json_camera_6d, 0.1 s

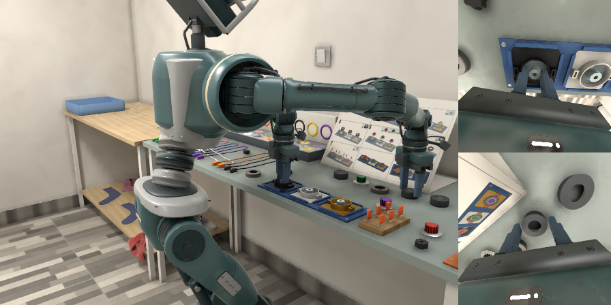R 538 108 1184, 3 96 27, 20 26 -95, 55. L 174 87 1285, 2 96 27, 44 23 -87, 24. Base. Camera 456, -3 -96 -26
{"right": {"position": [0.538, 0.108, 1.184], "rotation": [0.979, -0.084, 0.183, 0.199, 0.255, -0.946], "gripper": 0.055}, "left": {"position": [0.174, 0.087, 1.285], "rotation": [0.900, -0.132, 0.416, 0.436, 0.231, -0.870], "gripper": 0.024}, "base": [0.000, 0.000, 0.000]}

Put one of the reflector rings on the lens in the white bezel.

{"right": {"position": [0.538, 0.108, 1.184], "rotation": [0.979, -0.084, 0.183, 0.199, 0.255, -0.946], "gripper": 0.042}, "left": {"position": [0.174, 0.087, 1.285], "rotation": [0.900, -0.131, 0.416, 0.436, 0.229, -0.870], "gripper": 0.024}, "base": [0.000, 0.000, 0.000]}
